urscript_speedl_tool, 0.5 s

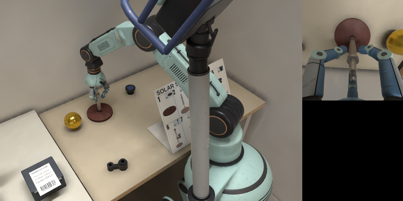R -244 906 1037, -1 100 0, -98 -1 -21, 29, tips 0 -22 146, 19 11 146, -19 11 146. Base. Camera 1020, 1 67 74, 100 -2 0

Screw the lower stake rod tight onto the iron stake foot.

speedl(in_tool([0.000, 0.000, 0.001, 0.00, 0.00, -2.24]), a=5)
rq_move(204)
set_thumb([0.000, 0.000, 0.000])
set_index([0.000, 0.000, 0.000])
set_middle([0.000, 0.000, 0.000])
set_base([0.000, 0.000, 0.000])
